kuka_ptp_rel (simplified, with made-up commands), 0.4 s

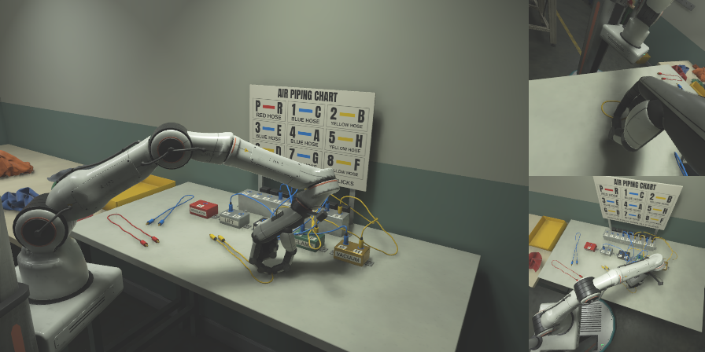R joints 65 53 59 -129 -132 60, 283 -517 2, -8 -2 -100, -26 97 0, 0, tips 25 56 155, 26 74 157, 10 64 90, -14 60 80, -31 59 72. Torso joints 471. Base. Camera -664 -718 596, 93 22 -30, 24 -97 1

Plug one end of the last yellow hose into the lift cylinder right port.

GRIP(19.0)
SET_thumb({thumb_x 0.4, thumb_y -18.3, thumb_z 1.4})
SET_index({index_x -2.2, index_y 20.6, index_z 0.5})
SET_middle({middle_x -1.2, middle_y -2.2, middle_z 12.1})
SET_ring({ring_x 0.0, ring_y -2.3, ring_z 10.5})
SET_little({little_x 0.4, little_y -2.2, little_z 6.1})
